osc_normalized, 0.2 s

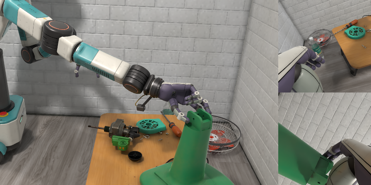R 769 -774 540, 29 -92 -27, 95 30 0, 62, tips 15 9 122, 24 86 123, 6 85 123, -9 31 78, -18 32 71. L 483 -99 422, -7 -33 -94, -100 4 5, 88, tips 15 4 122, 21 -98 120, 4 -99 123, -13 -100 119, -28 -98 101. Camera 435 -1469 951, 20 89 -41, 98 -20 4

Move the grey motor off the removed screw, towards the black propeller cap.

[0.000, 0.000, 0.000, 0.000, 0.000, 0.000, -0.11, 0.000, 0.032, 0.000, 0.000, -0.028, 0.000, 0.000, -0.033, 0.000, 0.000, 0.000, 0.000, 0.000, 0.000, 0.000, 0.000, 0.000, 0.000, 0.000, 0.000, 0.000, -0.89, 0.000, 0.000, 0.000, 0.000, 0.000, 0.000, 0.000, 0.000, 0.000, 0.000, 0.000, 0.000, 0.000, 0.000, 0.000]
